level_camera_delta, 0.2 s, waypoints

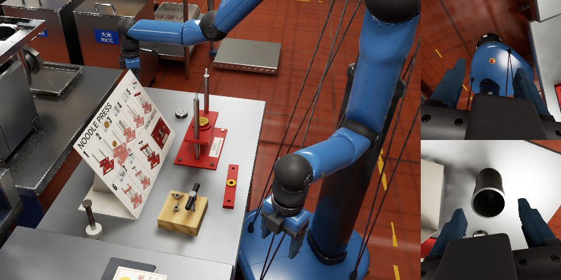R -283 840 1365, 0 100 0, -28 0 96, 74. L 168 792 597, 0 100 0, -72 0 70, 69. Base. Camera 1698, 0 63 77, 100 -1 0

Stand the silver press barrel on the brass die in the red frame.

R498550498500500500500 L499500500500500500500 B500500500
